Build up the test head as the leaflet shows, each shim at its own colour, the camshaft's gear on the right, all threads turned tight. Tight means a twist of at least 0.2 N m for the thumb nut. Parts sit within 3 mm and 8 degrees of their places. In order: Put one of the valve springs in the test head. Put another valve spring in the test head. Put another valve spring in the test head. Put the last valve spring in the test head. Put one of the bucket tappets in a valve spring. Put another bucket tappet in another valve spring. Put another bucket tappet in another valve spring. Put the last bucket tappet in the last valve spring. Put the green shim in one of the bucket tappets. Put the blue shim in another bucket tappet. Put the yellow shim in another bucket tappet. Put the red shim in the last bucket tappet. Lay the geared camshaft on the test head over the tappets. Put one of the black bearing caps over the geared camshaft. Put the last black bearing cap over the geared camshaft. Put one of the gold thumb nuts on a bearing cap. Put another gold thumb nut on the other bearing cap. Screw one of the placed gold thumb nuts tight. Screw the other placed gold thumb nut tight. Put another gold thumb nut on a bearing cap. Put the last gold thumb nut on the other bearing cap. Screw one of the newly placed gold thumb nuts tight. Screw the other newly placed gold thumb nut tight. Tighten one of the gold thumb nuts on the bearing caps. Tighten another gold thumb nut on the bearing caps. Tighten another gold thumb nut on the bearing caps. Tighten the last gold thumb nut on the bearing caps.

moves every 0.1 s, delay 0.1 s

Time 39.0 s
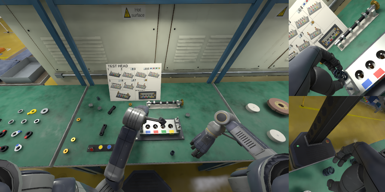C550 R576665290500600500426500433038t515520624i523574625m506573625r490540566l479539560e617602240 L506639324500600500484500401015t515468624i523437625m506440625r490458556l478458552e473633243

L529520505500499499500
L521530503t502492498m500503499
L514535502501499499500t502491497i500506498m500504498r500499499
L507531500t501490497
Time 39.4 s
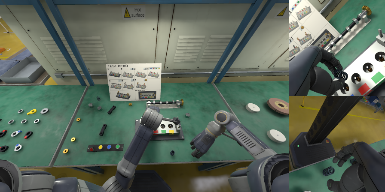C550 R576664290500600500426500433038t515520624i523574625m506573625r490540566l479539560e617602240 L518650327500600499485499401015t515468624i523437625m506440625r490458556l478458552e473633243

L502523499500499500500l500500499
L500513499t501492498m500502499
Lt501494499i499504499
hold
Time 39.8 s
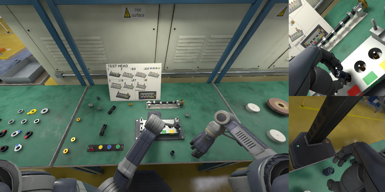C550 R576664290500600500426500433038t515520624i523574625m506573625r490540566l479539560e617602240 L519658327500600500486500401014t515468624i524437625m506441624r490457556l478458551e471634242

hold
L498499499m500501499r500500501l501500501
hold
L498499499
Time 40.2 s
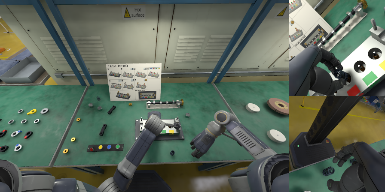C550 R576664290500600500426500433038t515520624i523574625m506573625r490540566l479539560e617602240 L519658327500600500486500401014t515468624i524437625m506440624r490457556l478458551e471634242

L498499499
hold
hold
hold
L497501499
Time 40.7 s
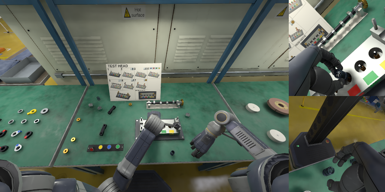C550 R576664290500600500426500433038t515520624i523574625m506573625r490540566l479539560e617602240 L519658327500600500486500401014t515468624i524437625m506440624r490457557l478458552e471634242

L496503499
L497504499
L498504498
L499505498
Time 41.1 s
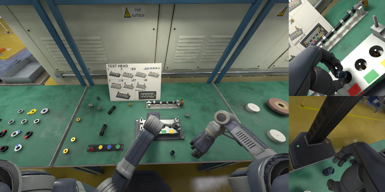C550 R576664290500600500426500433038t515520624i523574625m506573625r490540566l479539560e617602240 L518660327500600500486500401014t515468624i524437625m506440624r490457557l478458552e469635242

L499505499
L499505499
L499505499
L499505499
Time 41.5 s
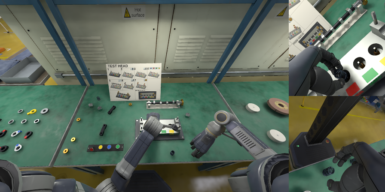C550 R576664290500600500426500433038t515520624i523574625m506573625r490540566l479539560e617602240 L518662327500600500486500401014t515468624i524437625m506440624r490457557l478458552e468635241

L499505499
L499505499
L500505499
L500507499t502492498i499505499m500502500
